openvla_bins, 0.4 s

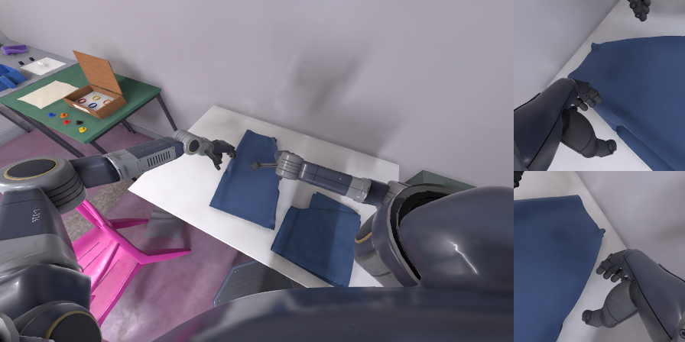R 96 -7 729, 7 51 86, 2 -86 51, 64, tips 15 7 125, 21 86 125, 4 86 125, -13 87 121, -28 90 109. L -137 -39 750, -1 55 83, -65 63 -43, 66, tips 15 -6 124, 21 -87 125, 4 -88 125, -13 -88 122, -28 -90 109. Base. Head -15 56. Camera 1479, 0 -56 -83

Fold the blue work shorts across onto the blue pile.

120 144 135 123 135 156 183 128 127 128 128 129 128 128 129 128 128 129 128 128 129 127 128 128 148 128 114 103 186 128 130 128 128 126 128 128 127 128 128 126 128 128 126 127 128 128 128 128 128
